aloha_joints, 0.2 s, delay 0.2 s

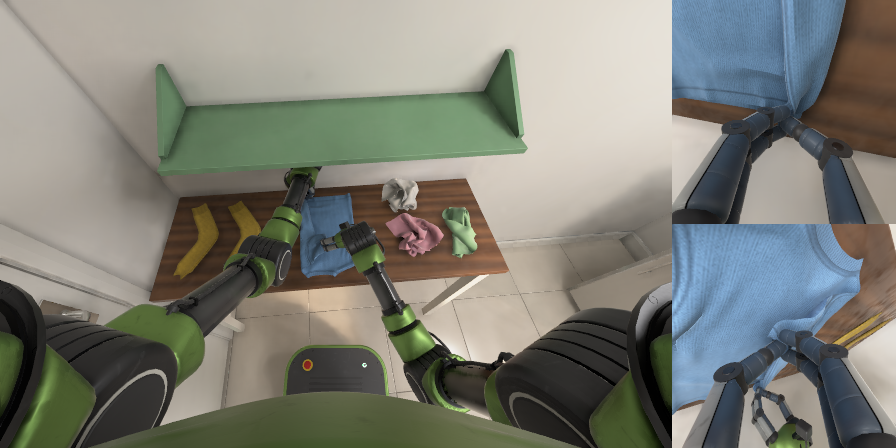R joints -27 -2 108 -14 -75 -88, 495 31 846, 20 61 -77, -63 68 37, 0, tips 0 -6 146, 12 4 147, -12 3 147. L joints -14 36 57 -32 -93 -69, 709 117 840, 22 -15 -96, -7 98 -17, 0, tips 0 4 145, 12 -2 147, -12 -2 147. Torso joints 621. Base. Camera 103 0 1612, 52 0 -85, 0 -100 0
[-0.237, 0.636, 0.999, -0.565, -1.619, -1.205, 0.00, 0.000, 0.004, 0.145, 0.012, -0.002, 0.147, -0.012, -0.002, 0.147, -0.471, -0.039, 1.890, -0.242, -1.306, -1.531, 0.00, 0.000, -0.006, 0.146, 0.012, 0.004, 0.147, -0.012, 0.003, 0.147, 0.621, 0.000, 0.000, 0.000]

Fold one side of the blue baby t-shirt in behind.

[-0.244, 0.644, 0.972, -0.559, -1.608, -1.190, 0.00, 0.000, -0.018, 0.132, 0.012, 0.017, 0.137, -0.012, 0.017, 0.136, -0.459, -0.039, 1.879, -0.226, -1.295, -1.544, 0.00, 0.000, 0.018, 0.132, 0.012, -0.016, 0.136, -0.012, -0.017, 0.136, 0.621, 0.000, 0.000, 0.000]
